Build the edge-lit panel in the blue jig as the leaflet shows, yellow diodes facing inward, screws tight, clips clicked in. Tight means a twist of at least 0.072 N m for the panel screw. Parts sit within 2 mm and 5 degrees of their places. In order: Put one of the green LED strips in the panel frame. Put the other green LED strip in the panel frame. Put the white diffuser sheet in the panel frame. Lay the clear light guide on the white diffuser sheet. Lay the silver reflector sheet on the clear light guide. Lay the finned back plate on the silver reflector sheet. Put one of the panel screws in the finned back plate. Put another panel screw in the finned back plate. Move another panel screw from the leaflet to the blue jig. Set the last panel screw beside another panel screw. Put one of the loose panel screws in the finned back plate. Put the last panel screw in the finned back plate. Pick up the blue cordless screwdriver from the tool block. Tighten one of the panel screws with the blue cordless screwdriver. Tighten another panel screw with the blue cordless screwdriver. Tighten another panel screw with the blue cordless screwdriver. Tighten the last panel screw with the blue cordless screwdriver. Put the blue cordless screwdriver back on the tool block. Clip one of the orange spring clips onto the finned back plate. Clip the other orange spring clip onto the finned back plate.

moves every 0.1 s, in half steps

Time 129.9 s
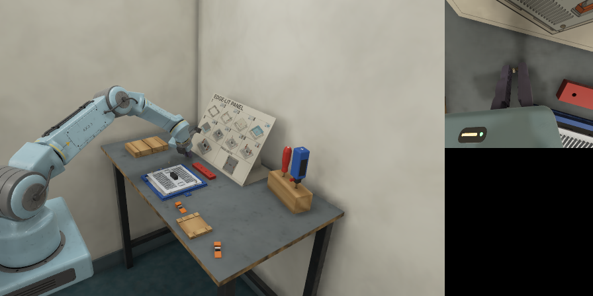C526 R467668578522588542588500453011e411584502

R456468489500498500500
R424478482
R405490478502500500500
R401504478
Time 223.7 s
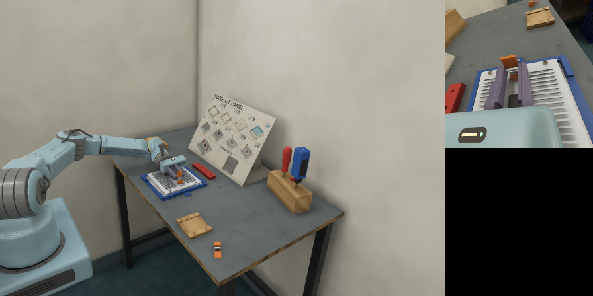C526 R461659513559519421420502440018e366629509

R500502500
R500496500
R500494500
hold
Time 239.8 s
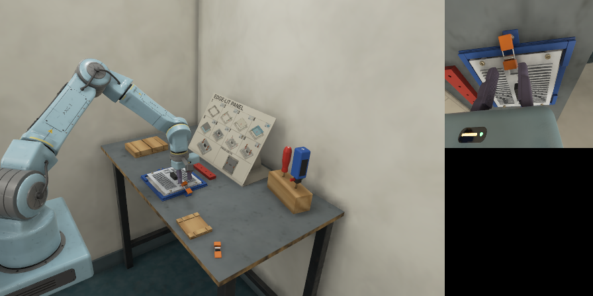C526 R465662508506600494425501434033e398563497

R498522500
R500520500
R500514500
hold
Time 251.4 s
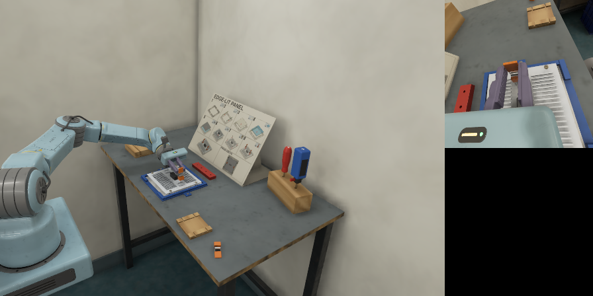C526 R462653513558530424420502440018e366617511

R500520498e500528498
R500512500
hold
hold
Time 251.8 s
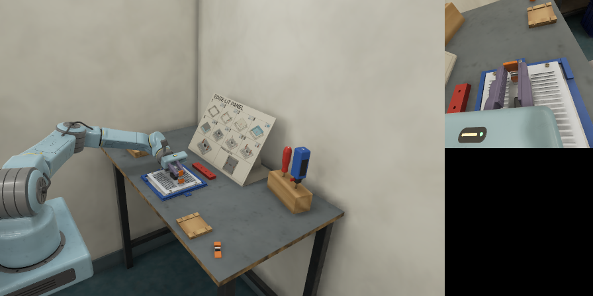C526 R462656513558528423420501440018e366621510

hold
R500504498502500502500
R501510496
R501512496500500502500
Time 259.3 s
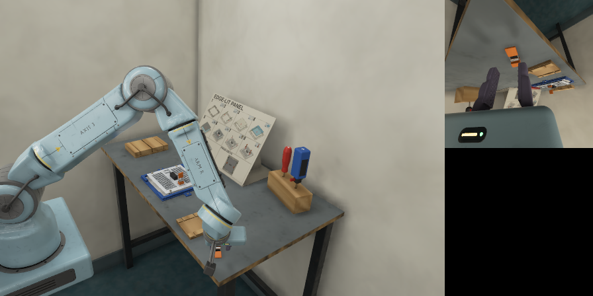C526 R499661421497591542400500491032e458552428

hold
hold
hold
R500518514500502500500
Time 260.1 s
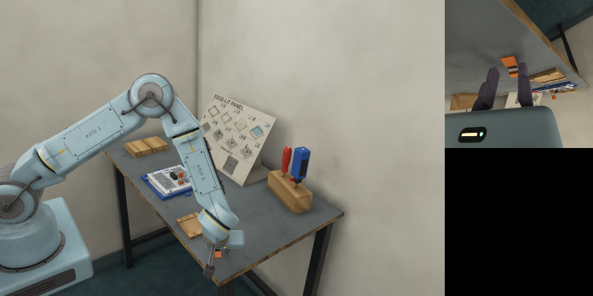C526 R498668426497591542400500492032e461556430

R506518501
R504510499
R502504500
hold
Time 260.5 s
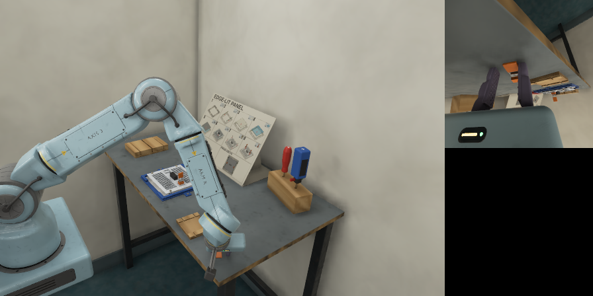C526 R500671426497591542400500492032e462558430

hold
R500500500500502500468
hold
R498500500500500500500
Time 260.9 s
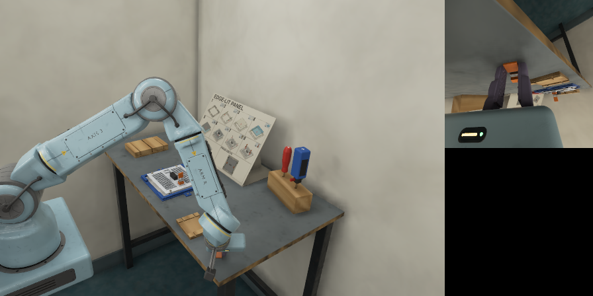C526 R500671426497591542400500493019e462558430

hold
R500500500
hold
R500496500
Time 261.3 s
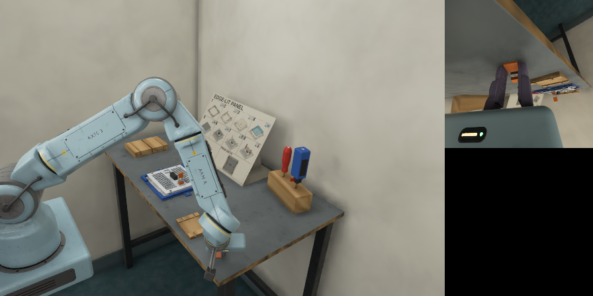C526 R499671426497591542400500493018e462558430

R500480500
R500464500498500500500
R495458505492498501500
R489458516486496502500
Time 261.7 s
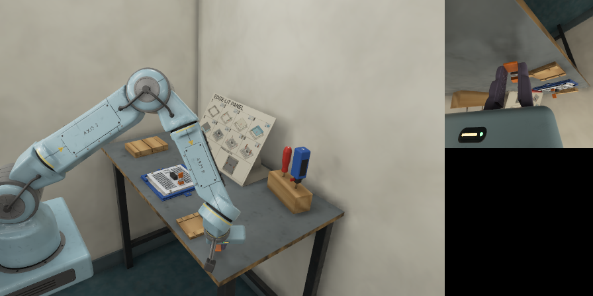C526 R499664427496592539400499492018e458554432

R476456539478494500500
R467454556469492497500
R459458570464490494500
R456466574464490494500
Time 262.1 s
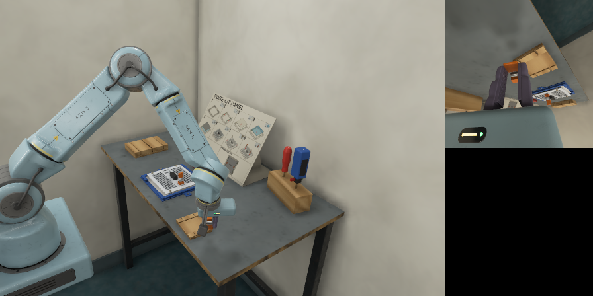C526 R492655438497598520401500487018e444545449

R456470576466492492500
R458472578468490491500e407486587
R456476578468490491500e407498585
R458480576468490491500
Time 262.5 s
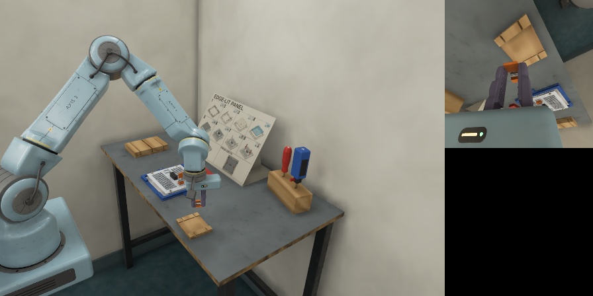C526 R483649454503600496402502481018e424542468

R457482580468490489500
R457480582468490489500
R457482584468490489500
R457486584468490489500
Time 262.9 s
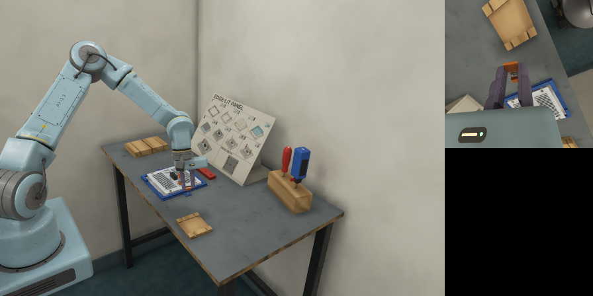C526 R472644474513595471404505472018e401549486

R457488584468490489500
R457488584467490487500
R461490582467490487500e423564546
R462492586467488487500e433564538
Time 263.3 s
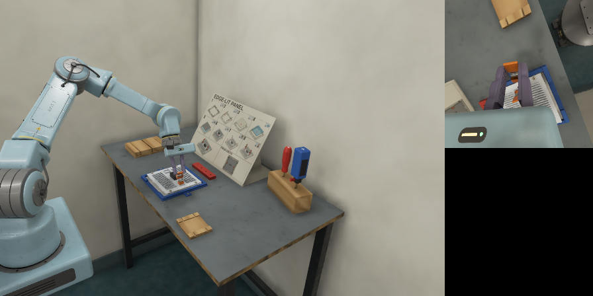C526 R463642492525583450407506463018e381563499

R461496584468490489500
R463496583467490487500
R463500583469490487500
R465502581469490487500
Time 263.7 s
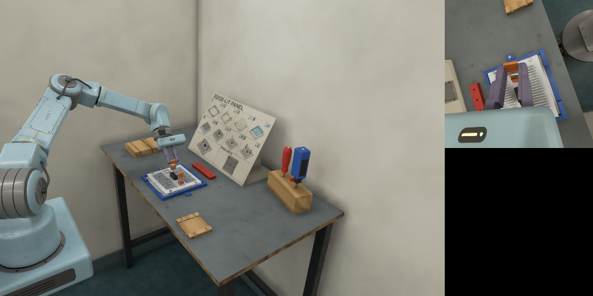C526 R456641508535569437411505456018e370578505

R467506579469490487500
R469510578469490487500
R470518574469488487500
R473524569469488485500e503598516
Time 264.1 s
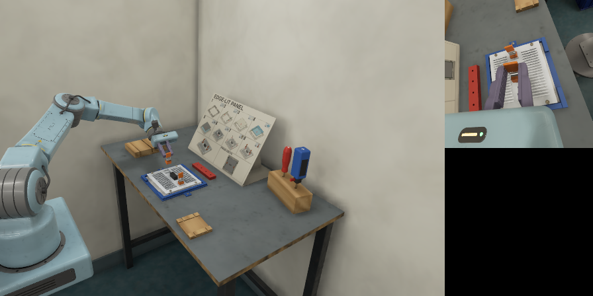C526 R448644527549546426416503446018e368595510

R478540561471488485500e504608510
R484554547473488484500
R490552526482490489500
R497538509493496495500
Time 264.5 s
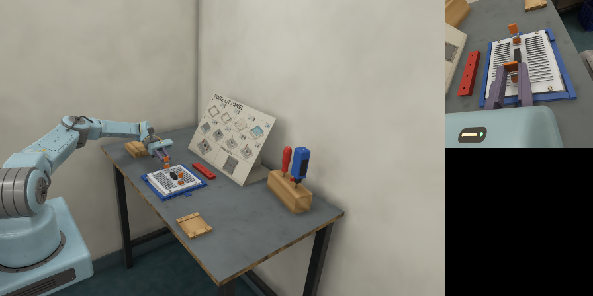C526 R445654536558528424420502440018e370616511

R500518500
R502508500
hold
hold
R502504498498500502500
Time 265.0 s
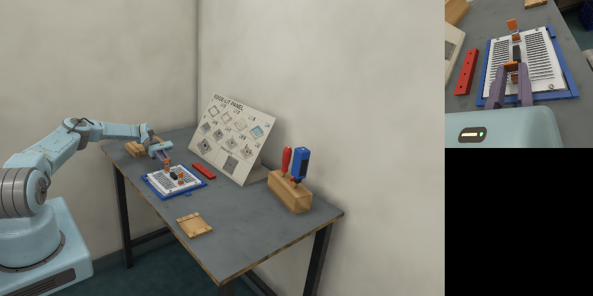C526 R445655536558528424420502440018e370618511

R502508498
R502510498
R500508500
R500508500
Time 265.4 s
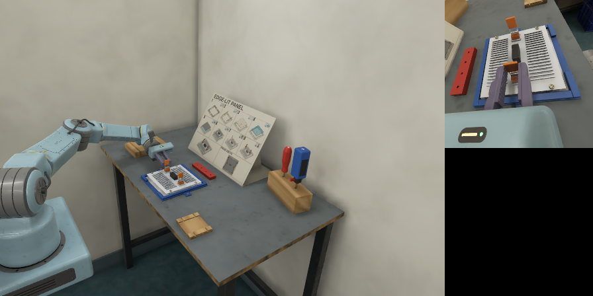C526 R445657535558528423420501440018e371619511

R502510500500500502500
hold
hold
R500510500
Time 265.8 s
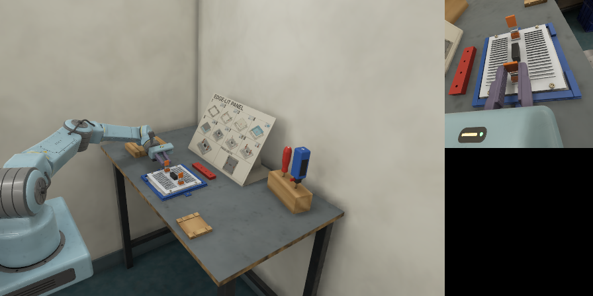C526 R445657535558528423420500440018e371619511

R500516500
R502520500
R502524500
hold
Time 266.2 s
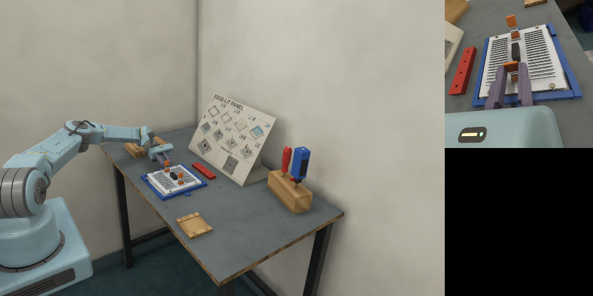C526 R445658536558527423420501440018e372620511

hold
R502516498
R502506498
R500498498
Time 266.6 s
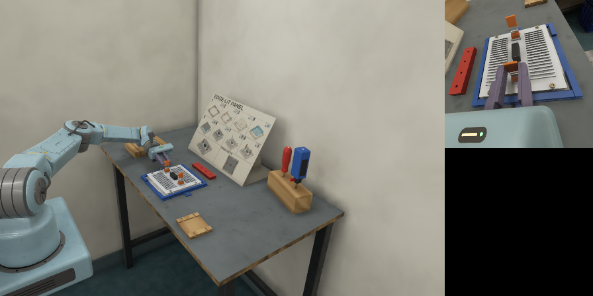C526 R445658536558527423420501440018e371620511

R500492498
R500490500
R500492500
hold
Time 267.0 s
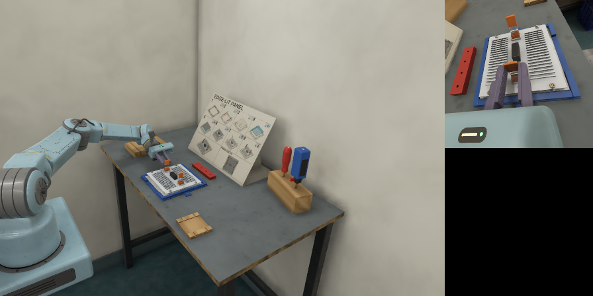C526 R445657535557530424420500440018e371618511

hold
R500500500
R500504500
R500508500
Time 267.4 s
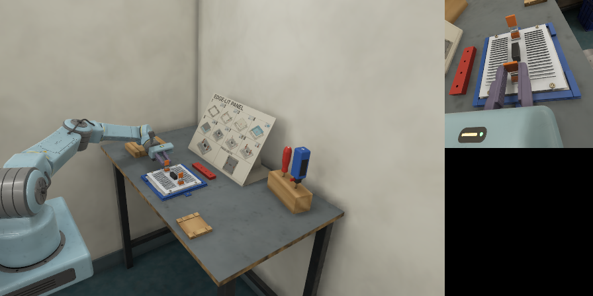C526 R445657535558529424420500440018e371619511

R500508500
R500506498
R500506498
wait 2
R500506500502500502540
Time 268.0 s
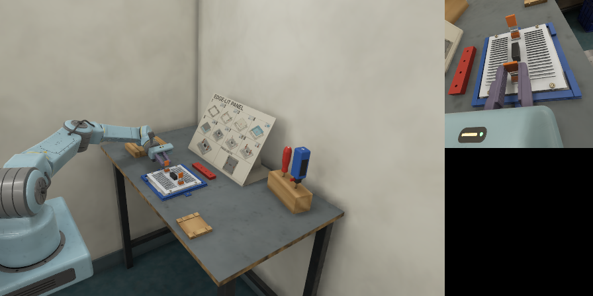C526 R445658535558528423420500440018e371620511

R500506500502500502540
R500504500500500502540
R500500500500500500540
R500500500500500500531
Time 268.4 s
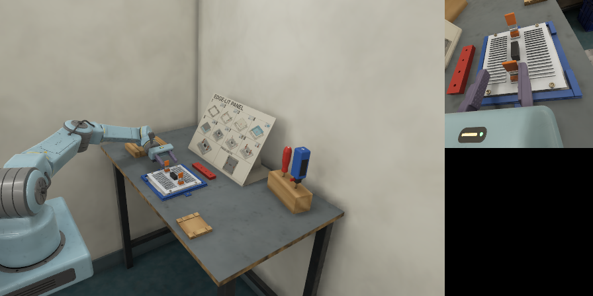C526 R445658535558529424420500440055e371620511

hold
hold
hold
R494494503
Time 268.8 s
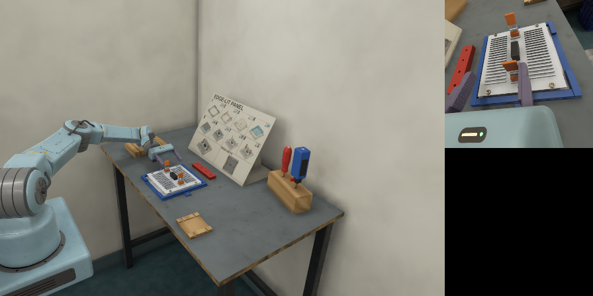C526 R445658535558529424420500440072e371620511

R485486509
R477472520502500502500
R474458529505500503500
R475448533509502505500
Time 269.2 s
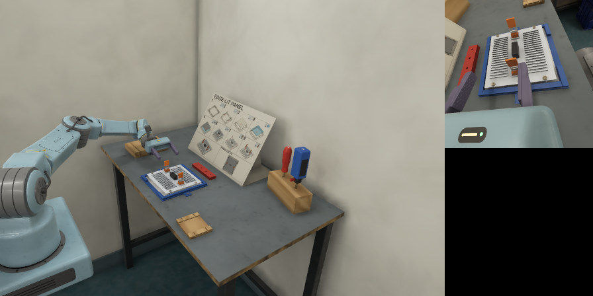C526 R440651540557531424420500440072e370616511

R476440537512502508500
R478434536514500512500
R478432536516500513500
R478434536516500513500
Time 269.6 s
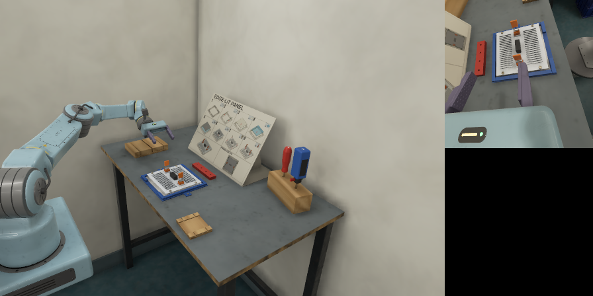C526 R435637548554545428420500440072e374605511

R478434538516502511500
R481448530513502508500
R492476513507500505500
R498496502
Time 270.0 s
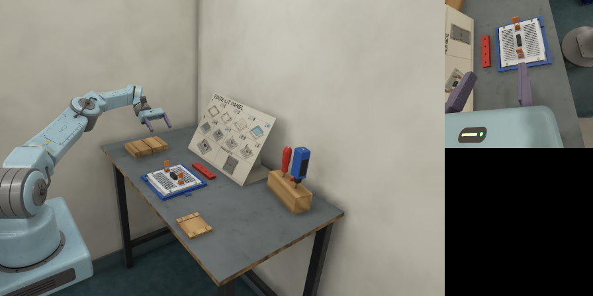C526 R432628553551553432420500440072e380599511

hold
hold
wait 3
R500502500
hold
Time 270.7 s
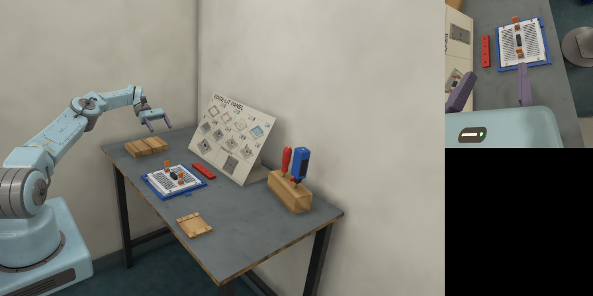C526 R432628553551553432420500441072e380599511

hold
hold
hold
hold
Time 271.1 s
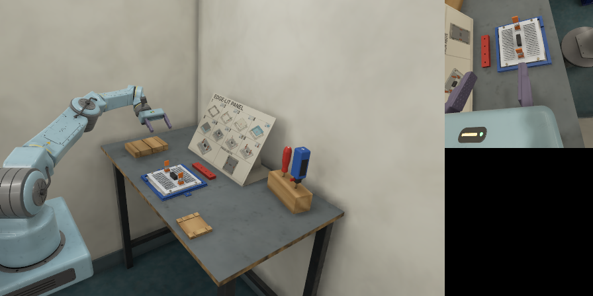C526 R432629553551553432420500441072e380599511

hold
hold
hold
hold
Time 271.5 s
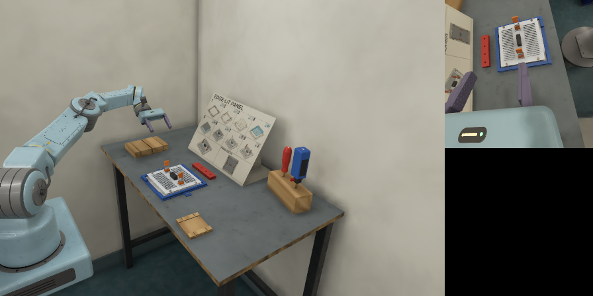C526 R432629553551553432420500441072e380599511

done
